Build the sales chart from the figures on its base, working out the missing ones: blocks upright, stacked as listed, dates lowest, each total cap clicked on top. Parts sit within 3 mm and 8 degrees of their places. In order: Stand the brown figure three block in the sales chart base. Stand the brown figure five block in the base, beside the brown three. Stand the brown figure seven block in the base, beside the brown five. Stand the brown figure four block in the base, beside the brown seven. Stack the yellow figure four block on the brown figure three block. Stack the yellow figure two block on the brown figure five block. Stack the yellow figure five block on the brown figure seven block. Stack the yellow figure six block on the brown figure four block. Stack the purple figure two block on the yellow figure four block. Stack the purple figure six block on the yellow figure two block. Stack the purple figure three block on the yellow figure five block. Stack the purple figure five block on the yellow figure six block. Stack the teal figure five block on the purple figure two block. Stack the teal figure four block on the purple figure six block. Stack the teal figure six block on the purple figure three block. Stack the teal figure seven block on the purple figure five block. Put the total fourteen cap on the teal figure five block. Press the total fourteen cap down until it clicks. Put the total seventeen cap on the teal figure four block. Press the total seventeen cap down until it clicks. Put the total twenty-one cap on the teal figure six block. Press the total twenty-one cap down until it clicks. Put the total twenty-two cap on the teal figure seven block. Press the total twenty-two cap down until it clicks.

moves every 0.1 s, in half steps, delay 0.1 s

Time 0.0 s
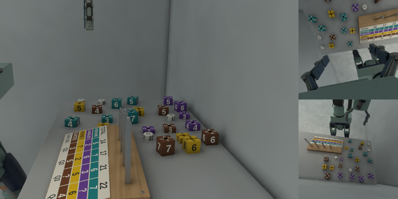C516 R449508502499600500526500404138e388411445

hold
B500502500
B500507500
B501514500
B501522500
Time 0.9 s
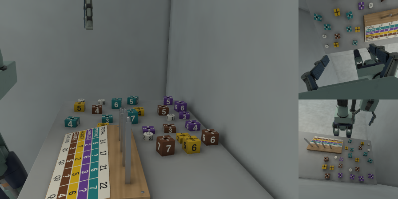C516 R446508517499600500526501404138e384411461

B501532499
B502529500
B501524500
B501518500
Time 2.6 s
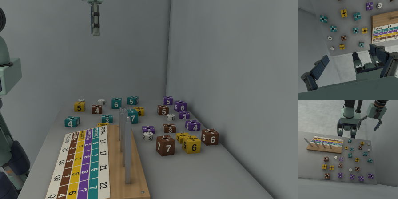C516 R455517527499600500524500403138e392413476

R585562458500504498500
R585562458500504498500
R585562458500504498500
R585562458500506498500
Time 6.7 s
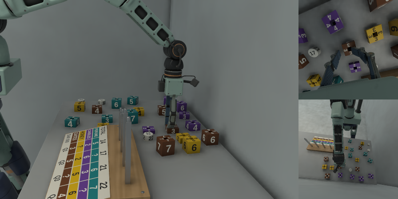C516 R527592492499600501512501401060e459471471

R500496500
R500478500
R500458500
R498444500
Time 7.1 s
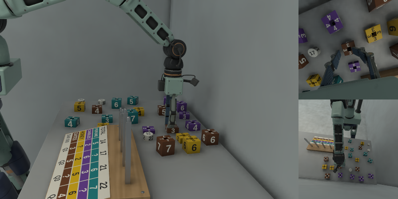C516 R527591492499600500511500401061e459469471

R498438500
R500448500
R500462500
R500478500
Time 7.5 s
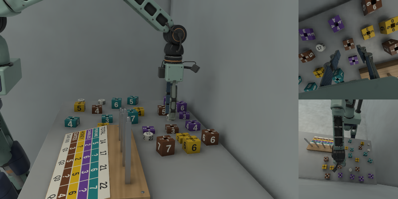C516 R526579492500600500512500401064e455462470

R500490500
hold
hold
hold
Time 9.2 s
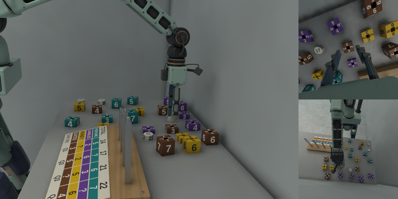C516 R529583491499600500513500401058e457466470

R500552502500502498474
R500536500
R500518500
hold
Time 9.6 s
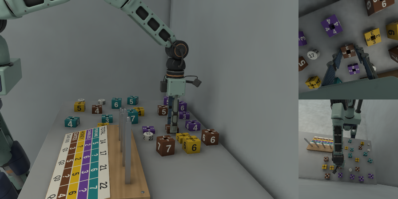C516 R529593491500600500512500401044e460472471

hold
hold
hold
R500498500
R500492500
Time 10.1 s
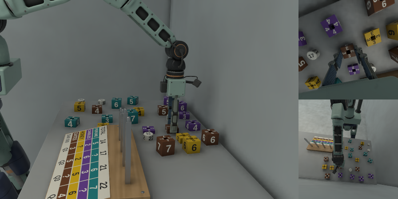C516 R529593491500600500512500401043e460472471

R500472498
R498450498e489470487
R493424495e480452484
R489408491
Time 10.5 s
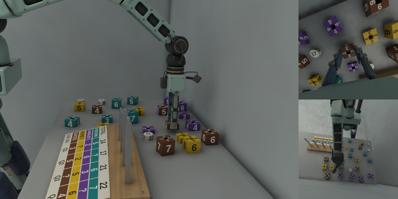C516 R529587491500600500512500401043e458468470

R480398482
R471400472500498502500
R456414458
R443434445500498502500
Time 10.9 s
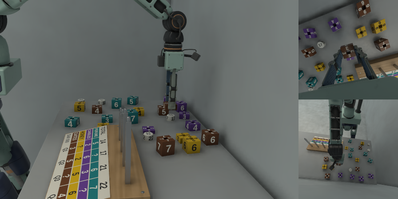C516 R524564486501600500513500401043e447449465

R432454432
R425466424500498502500
R421474421
R421478425500498502500
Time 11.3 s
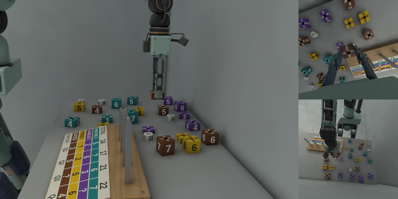C516 R509554471501600500515500401043e434435457

R421480425500498502500
R425482424
R434492434500498502500
R445506445
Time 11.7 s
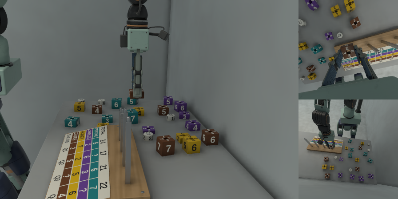C516 R492550455501600501516501401043e420426451

R463518463498498502500e484494481
R478524480
R491518491
R498510498
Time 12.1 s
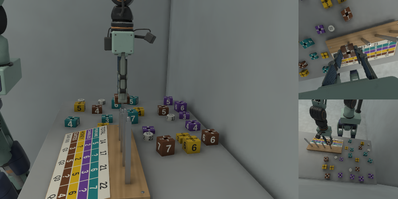C516 R485553448500600501517501401043e418426449

hold
hold
hold
R502504500
R502512500
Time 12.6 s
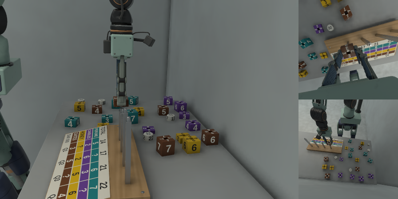C516 R485554448500600500517500401043e419426448

R502524500
R500538500
R500556500
R500570500
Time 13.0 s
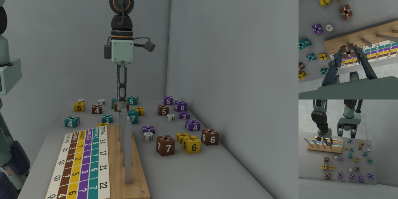C516 R485559448500600500517500401043e422428448

R500580500
R500582500
R502570500
R502550500
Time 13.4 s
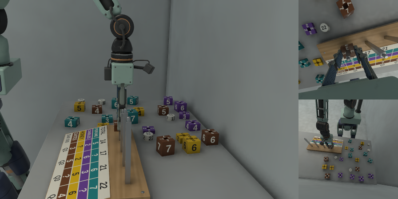C516 R485578448499600500517500401043e434438445

R500528500
R500512500
R500506500
hold
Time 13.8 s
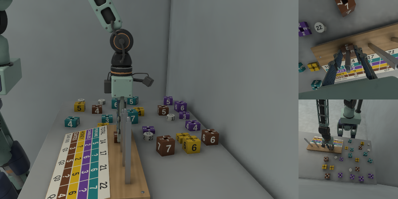C516 R485584448500600500517500401043e436440445

hold
R500502500502500500515
hold
R500502500500500500500
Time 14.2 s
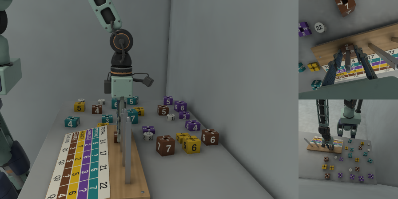C516 R485584448500600501517501401048e436440445

hold
R500500500
hold
R500498500
R500494500
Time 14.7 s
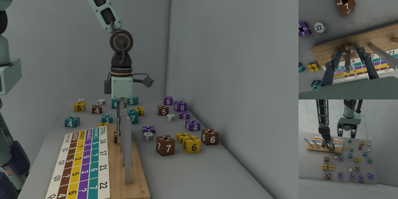C516 R485584448500600500517500401058e436441445

R500482500
R500462500
R500438500
R498414500
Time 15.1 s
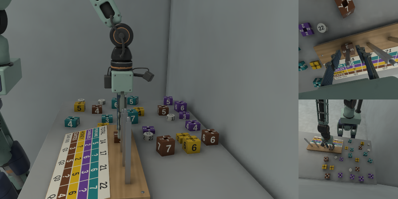C516 R486578448500600500517500401058e434438445

R500400504
R503392512
R510400527
R518416545
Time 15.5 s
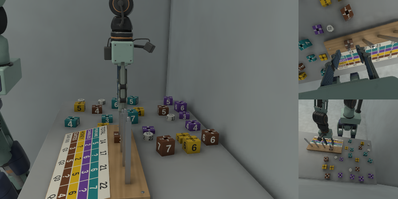C516 R486554450501600500517500401058e419426450

R528442564
R536472583500502502500e516504523
R539502595
R541524599
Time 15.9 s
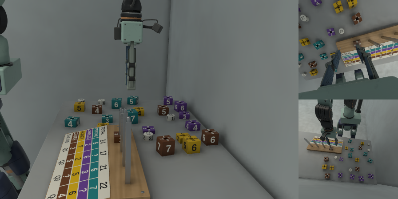C516 R493546467500600500516500401058e422426456

R541536601
R541542601
R541544601
R541544599502502498500
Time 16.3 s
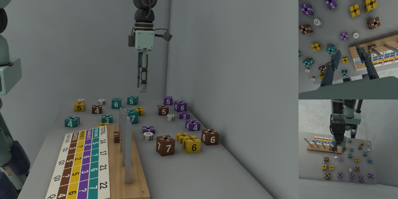C516 R502555489499600500516500401058e434434465

R541542597
R539542595
R539544597
R541544599
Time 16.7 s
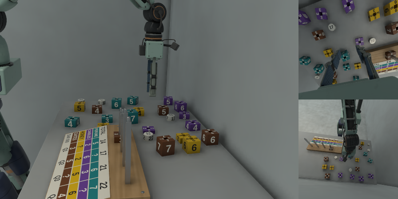C516 R509563507499600500515501401058e443442473

R541542597
R539542595
R536538587
R531534578500502498500
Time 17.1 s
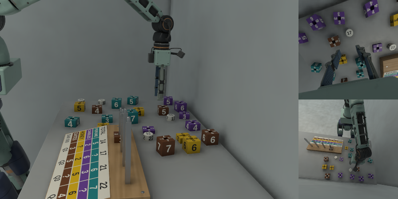C516 R518573530499600500515500401058e453461490

R526526562
R518520545
R513512529
R507506515
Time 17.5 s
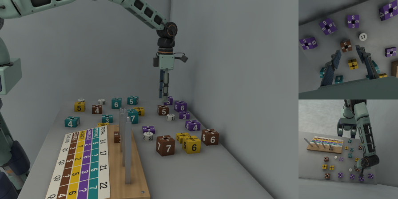C516 R522578540499600500514500401058e455470497

R503502506
hold
hold
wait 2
R500504500
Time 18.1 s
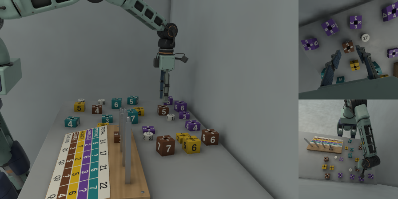C516 R523578542500600500514500401058e455472498

R500512500
R500528498
R500542498
R500548500
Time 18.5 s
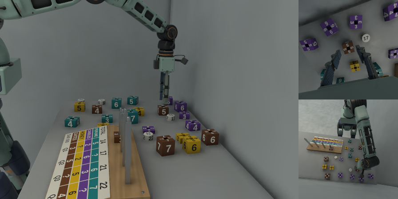C516 R523582541499600500514500401058e456475499

R500544500502500500474
R500530500
R500514500500500500500
R500504500
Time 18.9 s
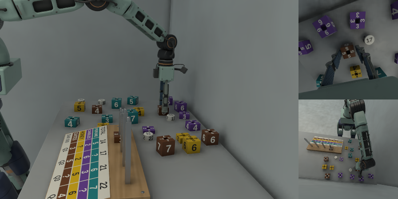C516 R523590541499600501514501401045e457480499

hold
hold
hold
hold
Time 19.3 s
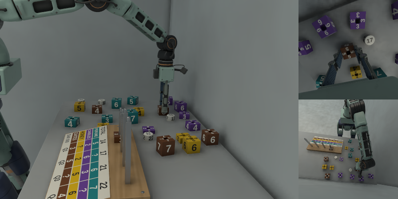C516 R523590541499600501514501401043e457480499

R498500500
R498492500
R500474498e497482486
R499452492
R496430480
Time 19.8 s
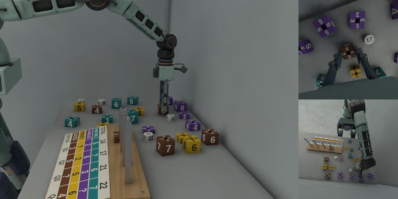C516 R522588541499600501514501401043e457478498

R489416469
R483414447
R478422430
R474436416
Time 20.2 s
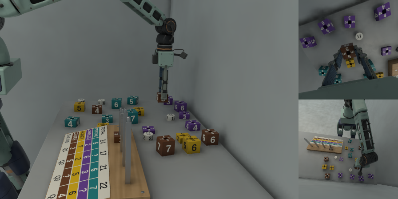C516 R520569532500600501514501401043e452458488

R472448408
R471462400
R469470396500498502500
R468474394
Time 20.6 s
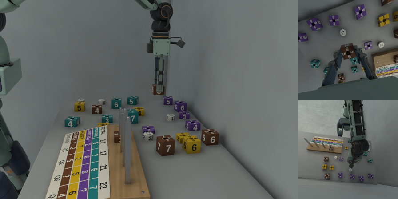C516 R515560515500600501514501401043e446447478

R468474394
R468476392
R468476394
R467476397e459468449
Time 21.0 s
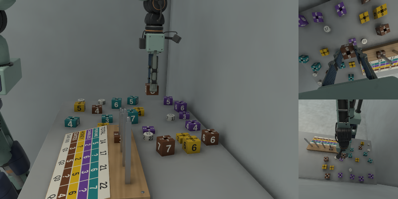C516 R507554489500600502515502401043e435435464

R466476395498498500500e457472450
R468476394
R468476394
R468476394
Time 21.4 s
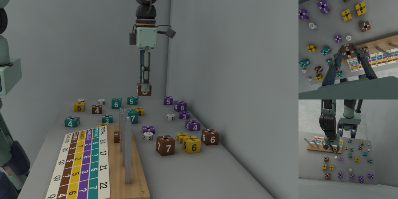C516 R501549469501600501516501401043e428430456

R468476392
R468480394
R469486400
R472496412
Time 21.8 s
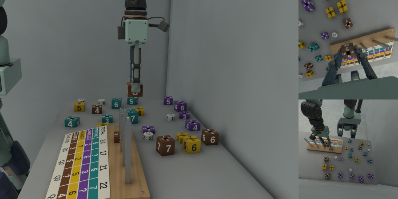C516 R494544443501600501516501401043e418426446

R477504428500498500500
R485514449
R491518467
R497514484
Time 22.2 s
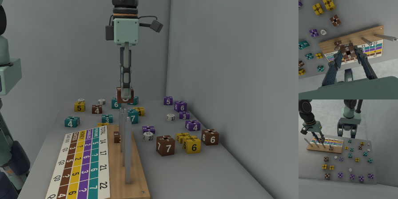C516 R489545429501600502517502401043e417427442

R500508496498500500500
R500504500
hold
hold
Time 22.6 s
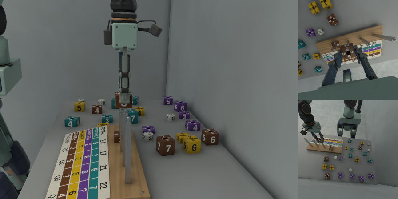C516 R489547428500600501517501401043e417427442

R500504500
R500508500
R498520500
R498532500
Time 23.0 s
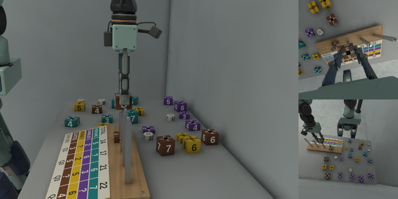C516 R489549428500600501517501401043e418428441

R500548500
R500560500
R500576500
R502584500e538540474
